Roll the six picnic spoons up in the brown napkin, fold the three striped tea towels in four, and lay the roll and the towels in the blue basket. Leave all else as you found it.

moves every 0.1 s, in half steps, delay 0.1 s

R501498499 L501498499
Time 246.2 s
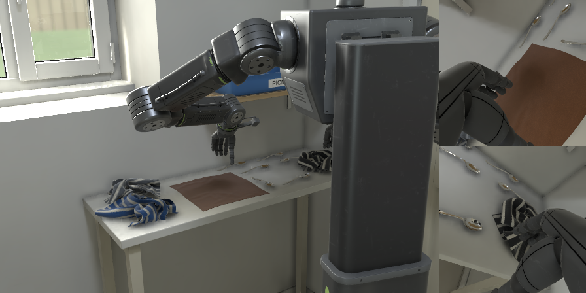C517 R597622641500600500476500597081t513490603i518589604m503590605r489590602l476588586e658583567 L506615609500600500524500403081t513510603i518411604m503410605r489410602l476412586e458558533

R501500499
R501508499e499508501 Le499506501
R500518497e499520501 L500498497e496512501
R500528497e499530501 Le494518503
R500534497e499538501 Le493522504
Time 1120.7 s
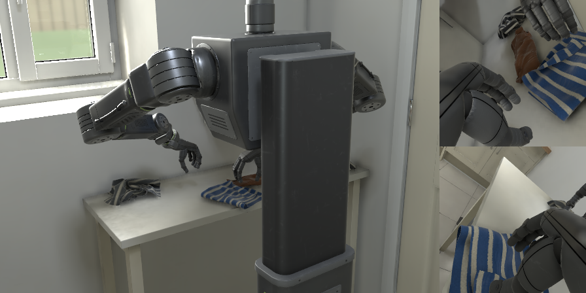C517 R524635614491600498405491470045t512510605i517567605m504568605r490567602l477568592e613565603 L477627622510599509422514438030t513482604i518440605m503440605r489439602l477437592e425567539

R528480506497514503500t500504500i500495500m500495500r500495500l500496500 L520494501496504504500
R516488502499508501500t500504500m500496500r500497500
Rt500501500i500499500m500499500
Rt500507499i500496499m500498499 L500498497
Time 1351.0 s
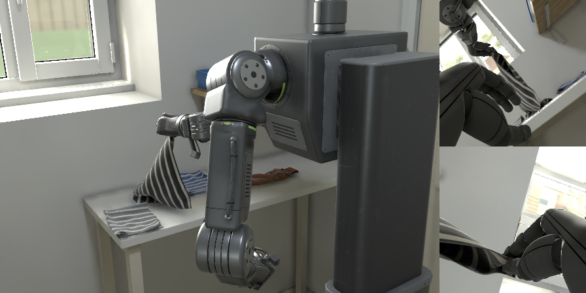C517 R462590595493536593402482499000t509537604i517540605m501541607r490538602l477540592e559570580 L501650543462550578522587456025t512480604i517442605m503442605r489441602l477440592e502604442

hold
hold
hold
hold
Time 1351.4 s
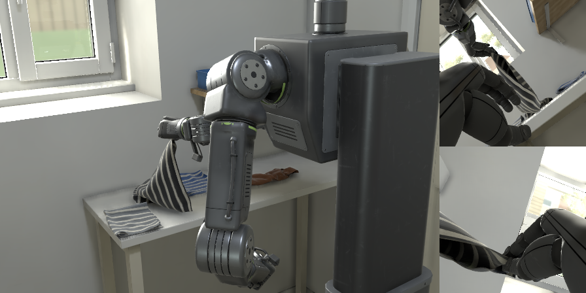C517 R463592593494536593401484500000t509537604i517540605m501541607r490538602l477540592e559571579 L501650543462550578522587456025t512480604i517442605m503442605r489441602l477440592e502604442

hold
hold
hold
hold
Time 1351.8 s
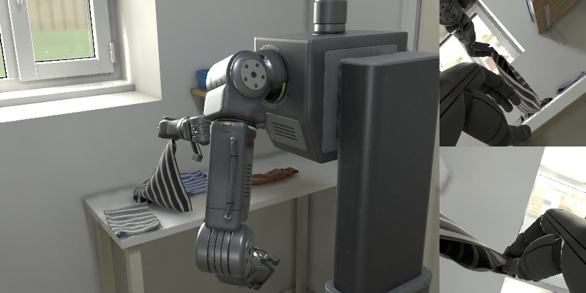C517 R463592593494536593401484500000t509537604i517540605m501541607r490538602l477540592e559571579 L501650543462550578522587456025t512480604i517442605m503442605r489441602l477440592e502604442

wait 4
R510498488500498500500e509516495
R518498475497498500500e516528491
R524498467e519530491
R526498464496498501500e516524493
R525498463e516526491
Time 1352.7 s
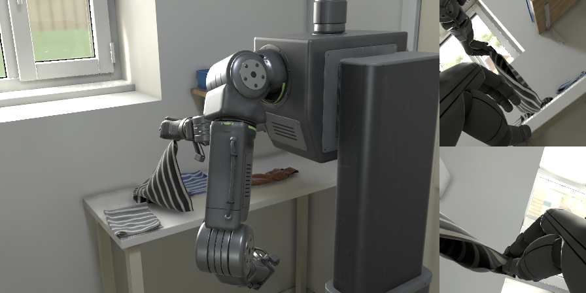C517 R465592590493537592401484499000t509537604i517540605m501541607r490538602l477540592e561574578 L501650543462550578522587456025t512480604i517442605m503442605r489441602l477440592e502604442

R525498463496498501500e516532485
R524498461e515530483
R524498464497498500500e513524488
R518498475
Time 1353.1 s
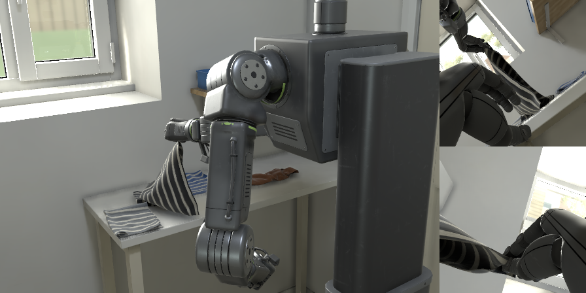C517 R469592584492540591401483499000t509537604i517540605m501541607r490538602l477540592e563579576 L501650543462550578522587456025t512480604i517442605m503442605r489441602l477440592e502604442

hold
hold
hold
hold
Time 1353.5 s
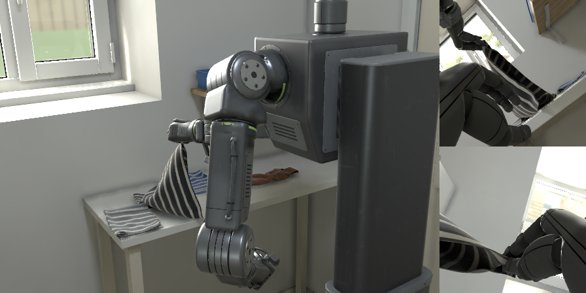C517 R471591581491540591401483498000t509537604i517540605m501541607r490538602l477540592e564581575 L501650543462550578522587456025t512480604i517442605m503442605r489441602l477440592e502604442

hold
hold
hold
hold
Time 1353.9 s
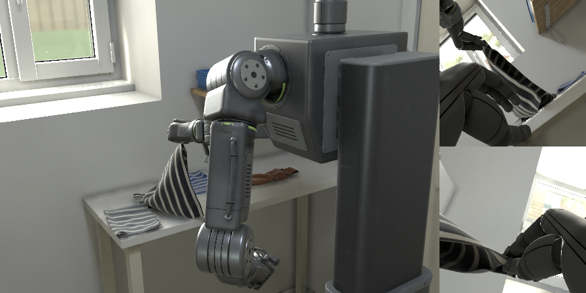C517 R471591581491540591401483498000t509537604i517540605m501541607r490538602l477540592e564581575 L501650543462550578522587456025t512480604i517442605m503442605r489441602l477440592e502604442

hold
hold
R515500508497502506500e520516498
R531502518494502511500e540530495
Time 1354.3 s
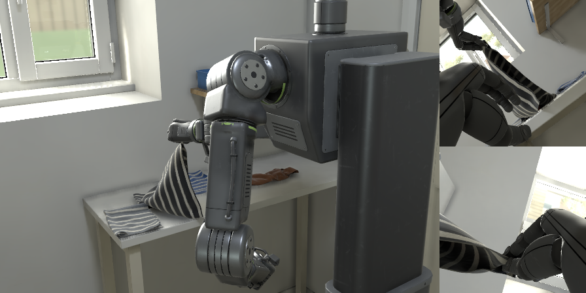C517 R471591581491540591401483498000t509537604i517540605m501541607r490538602l477540592e564581575 L501650543462550578522587456025t512480604i517442605m503442605r489441602l477440592e502604442

R543504525491504517500
R547504527492504518500
R546504528492504518500
R546504528494504517500
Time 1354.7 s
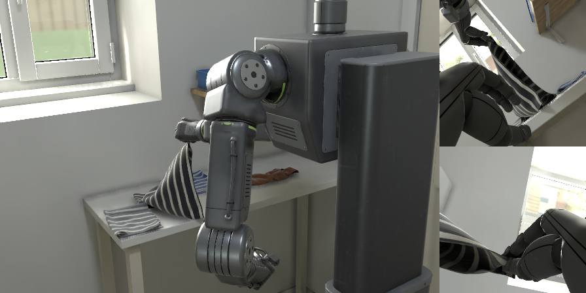C517 R477592585490544589403476501000t509536604i517540605m501541607r490538602l477540592e572585576 L501650543462550578522587456025t512480604i517442605m503442605r489441602l477440592e502604442

R545506527494504517500
R545508527494504517500
R545508527492504518500
R543510528491504517500
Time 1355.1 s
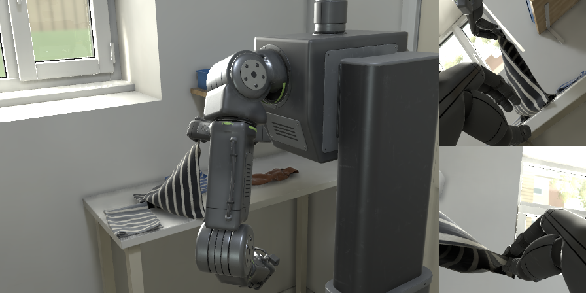C517 R484594589487546588406466504000t509536604i517540605m501541607r490538602l477540592e581587578 L501650543462550578522587456025t512480604i517442605m503442605r489441602l477440592e502604442

R542514527491504517500
R542518527491504517500
R540520525491502517500
R540520525492502518500
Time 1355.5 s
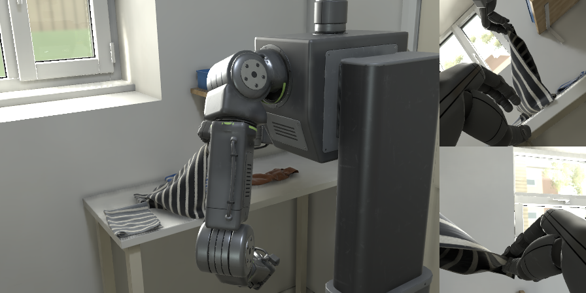C517 R491596594484550585410457508000t510536604i517540605m501541607r490538602l477540592e590589579 L501650543462550578522587456025t512480604i517442605m503442605r489441602l477440592e502604442

R540522525492502518500
R540522525492504515500
R539522524492504515500
R537522525491504517500
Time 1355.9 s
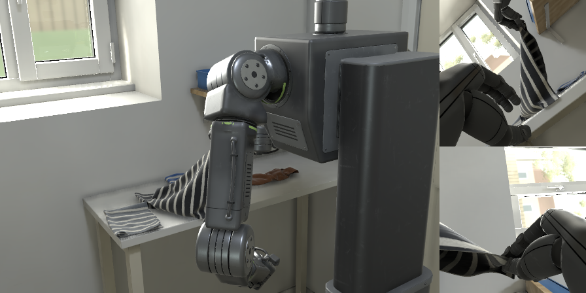C517 R497600599480552583415449512000t510536604i517540605m501541607r490538602l477540592e600590579 L501650543462550578522587456025t512480604i517442605m503442605r489441602l477440592e502604442

R536524524491502517500
R536526524491502517500
R535530522491502517500
R533532521494502517500
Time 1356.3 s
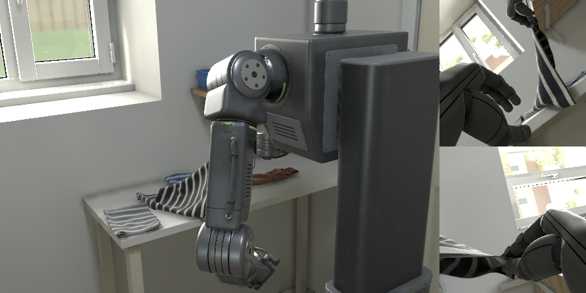C517 R503604603476555580421441516000t510536604i517540605m501541607r490538602l477540592e607590578 L501650543462550578522587456025t512480604i517442605m503442605r489441602l477440592e502604442

R532534519494502517500
R531536518494502517500
R529536519491502517500
R529536519491502517500
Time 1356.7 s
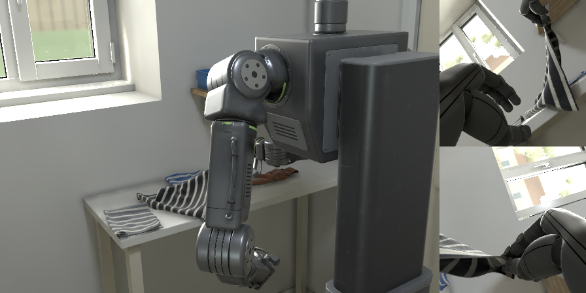C517 R509610607471555578427434520000t510536604i517540605m501541607r490538602l477540592e613591576 L501650543462550578522587456025t512480604i517442605m503442605r489441602l477440592e502604442

R529536519491502517500
R529538519492500515500
R528538518494500517500
R526540516494500517500
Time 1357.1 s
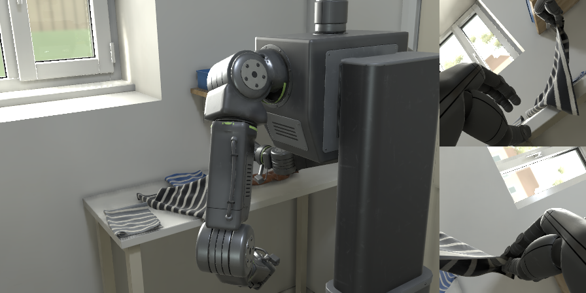C517 R513617611467557575434429524000t510536604i517540605m501540607r490538602l477540592e618591574 L501650543462550578522587456025t512480604i517442605m503442605r489441602l477440592e502604442

R524540513491498517500
R522542512492498515500
R522544512492496515500
R519544512492496515500
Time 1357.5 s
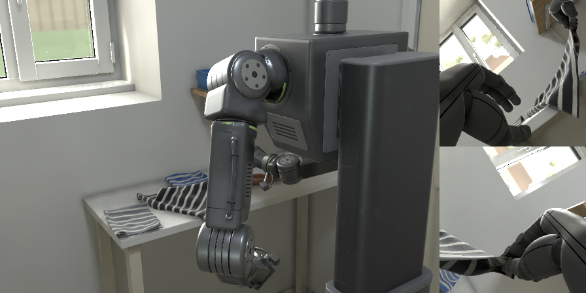C517 R517624614460556572441424527000t510536604i517540605m501540607r490538602l477540592e620592572 L501650543462550578522587456025t512480604i517442605m503442605r489441602l477440592e502604442

R519546512492496515500
R518544510492496515500
R514530506
R507514502
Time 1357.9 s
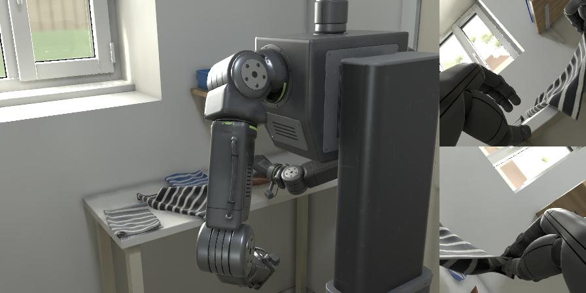C517 R520632616453556569448420529000t510536604i517540605m501540607r490538602l477540592e620593570 L501650543462550578522587456025t512480604i517442605m503442605r489441602l477440592e502604442

hold
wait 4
R499498499
hold
hold
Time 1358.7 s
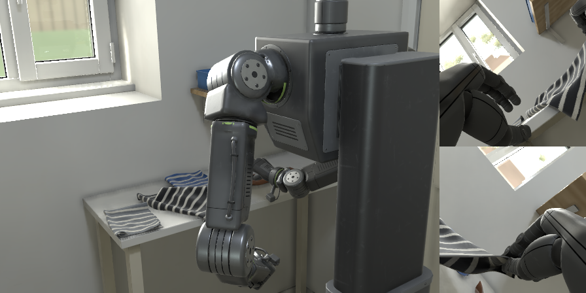C517 R521634616452555568449419530000t510536604i517540605m501540607r490538602l477540592e620593570 L501650543462550578522587456025t512480604i517442605m503442605r489441602l477440592e502604442

R500498497
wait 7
R494494508500498500500
R487488518499496499500
R482486525
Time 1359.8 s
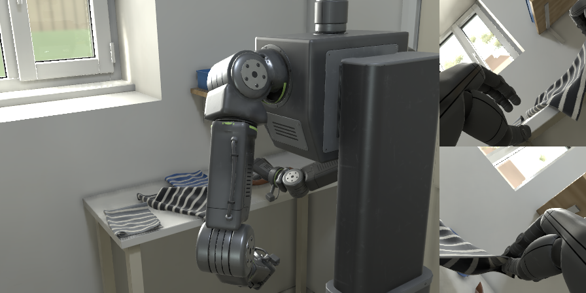C517 R520634617452555568449419529000t510536604i517540605m501540607r490538602l477540592e620593570 L501650543462550578522587456025t512480604i517442605m503442605r489441602l477440592e502604442

R481486526499496499500
R481486526499496499500e485488522
R481486526499494499500
R482484528499494499500
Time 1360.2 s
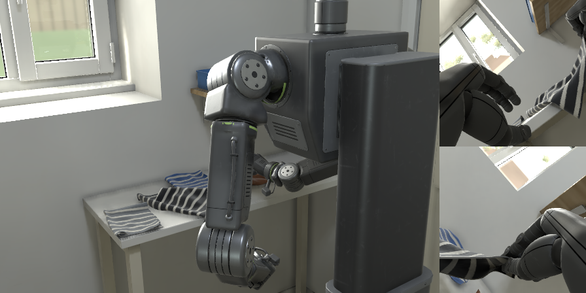C517 R517632622451557566447420529000t510536604i517540605m501540607r490538602l477540592e617592573 L501650543462550578522587456025t512480604i517442605m503442605r489441602l477440592e502604442

R482486528497494500500
R481486526497496500500
R481486524499496499500
R488490517
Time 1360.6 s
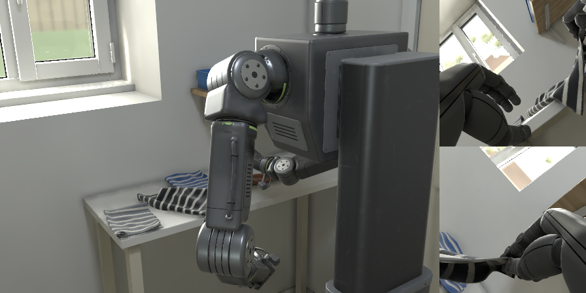C517 R513630627449558564446421528000t510536604i517540605m501541607r490538602l477540592e615590576 L501650543462550578522587456025t512480604i517442605m503442605r489441602l477440592e502604442

hold
hold
hold
hold
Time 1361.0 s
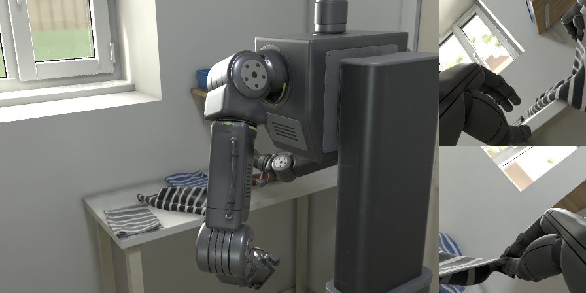C517 R512629629449558563445421528000t510536604i517540605m501541607r490538602l477540592e613590577 L501650543462550578522587456025t512480604i517442605m503442605r489441602l477440592e502604442

hold
hold
hold
hold
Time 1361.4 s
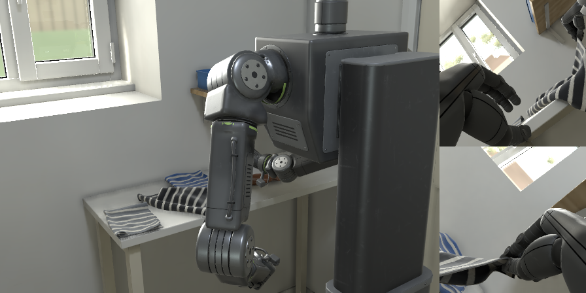C517 R512629629449558563445421528000t510536604i517540605m501541607r490538602l477540592e613590577 L501650543462550578522587456025t512480604i517442605m503442605r489441602l477440592e502604442

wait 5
R491498505500498500500
R481500512499498499500
R475500518499496496500
R474502519
R474500519499498496500
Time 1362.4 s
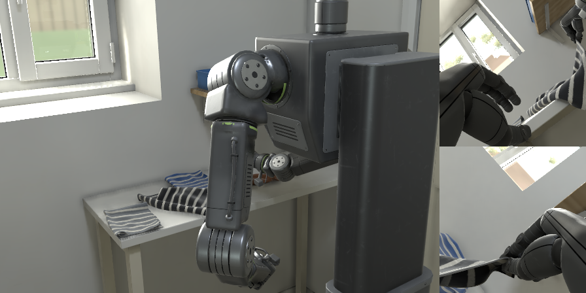C517 R510629630448559562444422528000t510536604i517540605m501541607r490538602l477540592e611589578 L501650543462550578522587456025t512480604i517442605m503442605r489441602l477440592e502604442

R474502519499498496500
R474500519
R474500519502496496500
R474500519502496496500
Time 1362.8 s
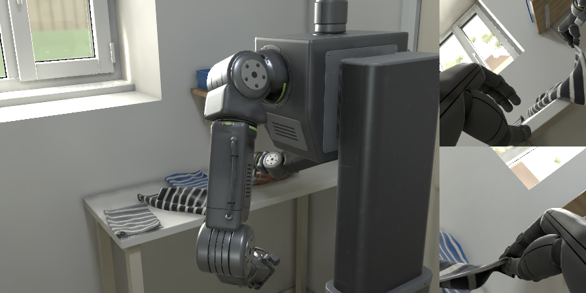C517 R505630634449560561442423527000t510536604i517540605m501541607r490538602l477540592e605589579 L501650543462550578522587456025t512480604i517442605m503442605r489441602l477440592e502604442

R475500518
R483500511500498497500
R491500505499500499500
hold
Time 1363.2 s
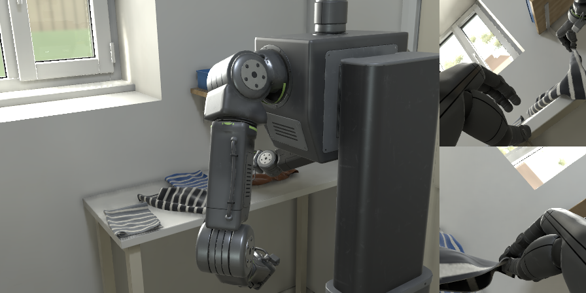C517 R501630637449561561440424525000t510536604i517540605m501541607r490538602l477540592e600588581 L501650543462550578522587456025t512480604i517442605m503442605r489441602l477440592e502604442

R501498499
hold
hold
hold
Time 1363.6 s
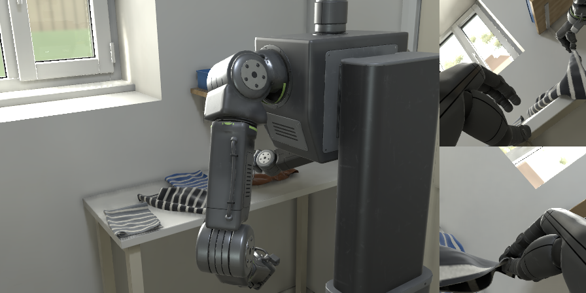C517 R500630638449562560439425526000t510536604i517540605m501541607r490538602l477540592e600588581 L501650543462550578522587456025t512480604i517442605m503442605r489441602l477440592e502604441

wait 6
R493498504
R486498511
R480498516
R478498518
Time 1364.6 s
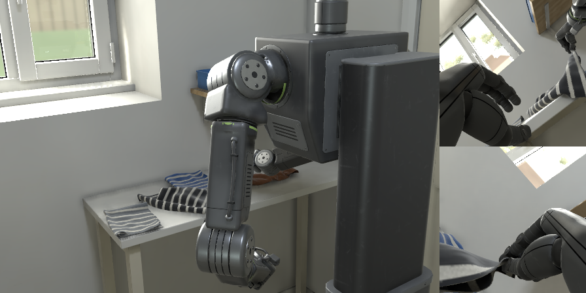C517 R499630639449562560439425526000t510536604i517540605m501541607r490538602l477540592e598588581 L501650543462550578522587456025t512480604i517442605m503442605r489441602l477440592e502604442

R477498519
R480500516
R486498511
hold
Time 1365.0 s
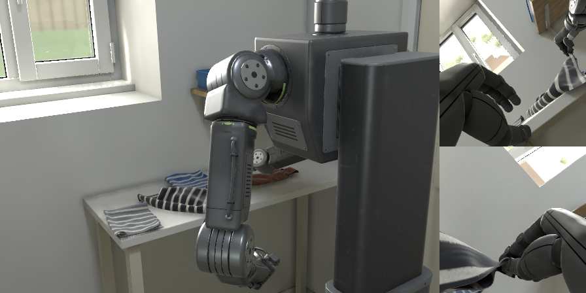C517 R495630642449562560439425526000t510536604i517540605m501541607r490538602l477540592e592587581 L501650543462550578522587456025t512480604i517442605m503442605r489441602l477440592e502604442

hold
hold
hold
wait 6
L507500516500498500500l500499500
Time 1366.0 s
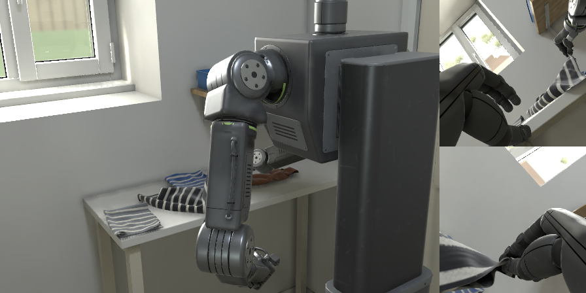C517 R494630643449562560439425526000t510536604i517540605m501541607r490538602l477540592e591586581 L501650543462550578522587456025t512480604i517442605m503442605r489441602l477440592e502604441

L510502534500494500500
L514504547500492500500
L516504551500490500500t500501500i500499500m500499500
L516504551500492500500
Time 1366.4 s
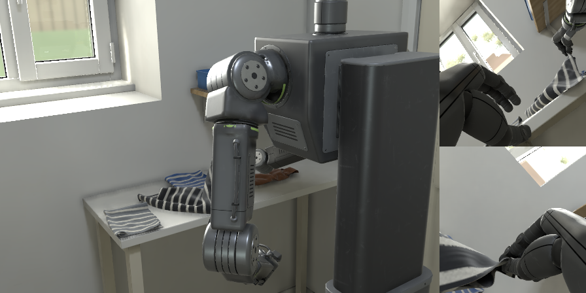C517 R494630643450562560439425526000t510536604i517540605m501541607r490538602l477540592e591586581 L502651549459549577523587456025t512480604i517442605m503442605r489441602l477439592e505606446

L516504551501492501500r500499500
L514504550501492501500
L514504550501490501500
L514502550500490500500
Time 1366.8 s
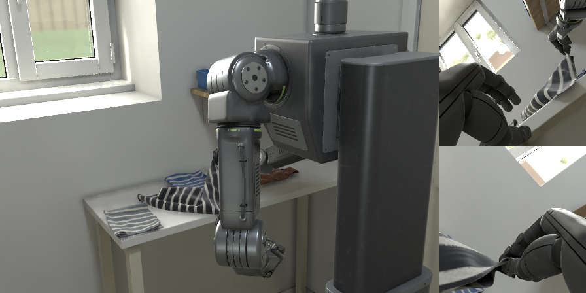C517 R494630643450562560439425526000t510536604i517540605m501541607r490538602l477540592e591586581 L504652558455549575525587458027t512480604i517441605m503441605r489440602l477439592e510609455

L513502548500492500500
L510500534e500504544
L505500517e469502535
Le444500528
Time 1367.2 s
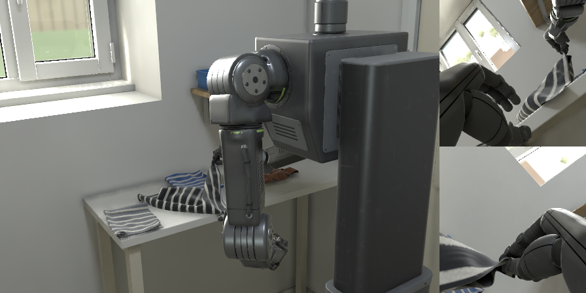C517 R495630643449562560439425526000t510536604i517540605m501541607r490538602l477540592e591586581 L506652566452548573527588460027t512480604i517441605m503441605r489440602l477439592e514610464

Le435500531
Le434498535
L501500507500498500500l500499500
L504502524500494500500
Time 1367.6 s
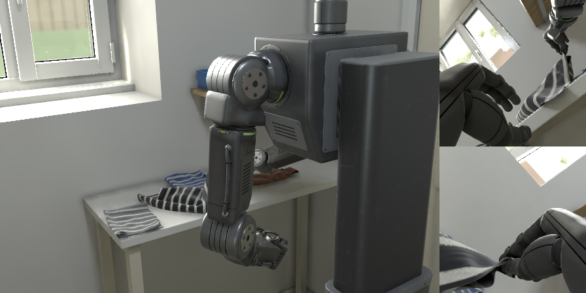C517 R494630643449562560439425526000t510536604i517540605m501541607r490538602l477540592e591586581 L506652566452548573527588460027t512480604i517441605m503441605r489440602l477439592e504610469

L507502540500490500500
L509500550500488500500
L508500553501488501500
L508500553501488501500
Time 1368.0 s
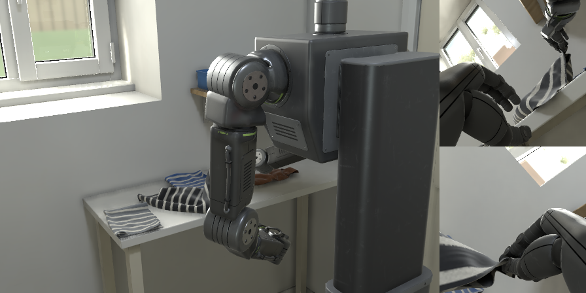C517 R495630643449562560439425526000t510536604i517540605m501541607r490538602l477540592e591586581 L507653573447548570529588462027t512480604i517441605m503441605r489440602l477438592e505610477

L508502553501488501500e533486579
L510502551500488500500e530480584
L507500543500490500500e523480574
L504498524e516486543
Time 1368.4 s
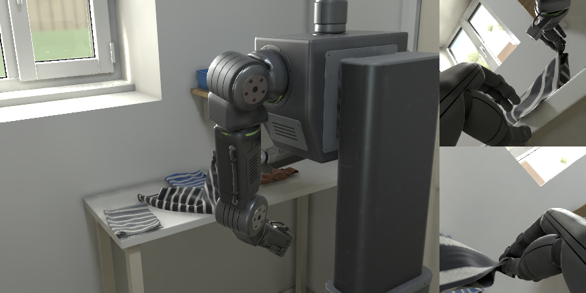C517 R495630643449562560439425526000t510536604i517540605m501541607r490538602l477540592e591586581 L508653582442547567531588465027t512480604i517441605m503441605r489440602l477438592e512608490

hold
L499498499
hold
hold
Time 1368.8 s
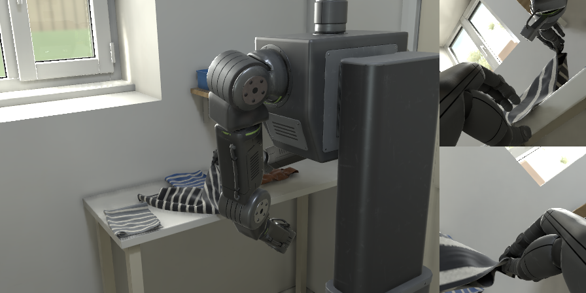C517 R495630643449562560439425526000t510536604i517540605m501541607r490538602l477540592e591586581 L508653584441547566531588465027t512480604i517441605m503441605r489440602l477438592e514606495

hold
hold
L497498497
hold
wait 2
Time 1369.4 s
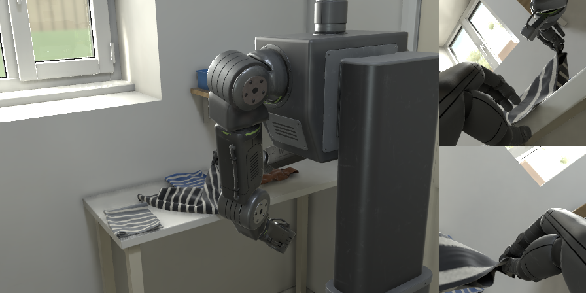C517 R495630643449562560439425526000t510536604i517540605m501541607r490538602l477540592e591586581 L508653584441547566531588465027t512480604i517441605m503441605r489440602l477438592e513606495

hold
L496498504
L491498511500502500500
L488498517e490494521
L490498518499502499500e487492521
